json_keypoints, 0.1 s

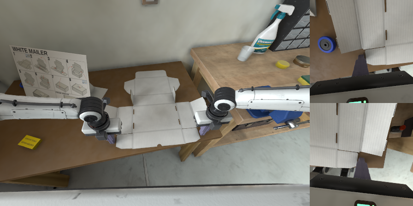R 382 -239 12, 0 -4 -100, 7 -100 4, 0. L 351 193 12, 0 4 -100, 7 -100 -4, 0. Base. Head -1 53. Camera 143 -2 571, 60 -1 -80, -2 -100 0
{"right": {"points": [382.0, -233.9, 132.3, 381.7, -228.7, 12.0, 383.1, -248.6, 12.8]}, "left": {"points": [351.0, 188.2, 132.3, 351.6, 183.3, 12.0, 350.2, 203.3, 12.8]}, "base": [0.0, 0.0, 0.000], "head": [-0.022, 0.924]}

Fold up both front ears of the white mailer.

{"right": {"points": [381.7, -226.2, 129.2, 381.4, -220.7, 8.9, 382.8, -240.7, 9.7]}, "left": {"points": [352.0, 180.7, 129.2, 352.5, 174.4, 8.9, 351.0, 194.5, 9.6]}}
